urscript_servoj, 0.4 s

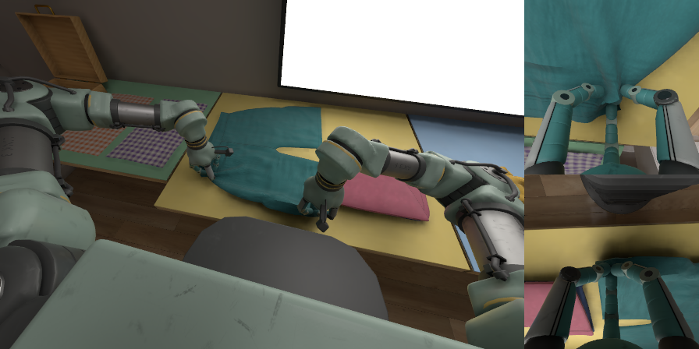R joints 71 24 -76 131 -149 134 174, 339 -70 71, 0 0 -100, 50 87 0, 2, tips 0 -10 144, 7 4 143, -8 4 142. L joints 94 57 -114 116 -121 84 -103, 426 297 13, 0 0 -100, -75 -66 0, 24, tips 0 23 144, 17 -10 144, -15 -9 143. Torso joints 318. Base. Camera 96 18 543, 57 14 -81, 24 -97 0
servoj([1.2399, 0.4175, -1.3245, 2.2858, -2.6078, 2.3448, 3.0315]) # right
rq_move(251) # right
set_thumb([0.000, -0.010, 0.144]) # right
set_index([0.007, 0.004, 0.143]) # right
set_middle([-0.008, 0.004, 0.142]) # right
servoj([1.6432, 0.9908, -1.9860, 2.0189, -2.1179, 1.4579, -1.8022]) # left
rq_move(211) # left
set_thumb([0.000, 0.023, 0.144]) # left
set_index([0.017, -0.010, 0.144]) # left
set_middle([-0.015, -0.009, 0.143]) # left
set_torso([0.318])
set_base([0.000, 0.000, 0.0000])

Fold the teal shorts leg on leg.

servoj([1.2402, 0.4173, -1.3246, 2.2831, -2.6068, 2.3445, 3.0299]) # right
rq_move(225) # right
set_thumb([0.000, 0.010, 0.130]) # right
set_index([-0.017, -0.010, 0.123]) # right
set_middle([0.017, -0.010, 0.122]) # right
servoj([1.6388, 0.9900, -1.9879, 2.0158, -2.1201, 1.4546, -1.8020]) # left
rq_move(144) # left
set_thumb([0.000, 0.039, 0.147]) # left
set_index([0.034, -0.020, 0.147]) # left
set_middle([-0.035, -0.020, 0.147]) # left
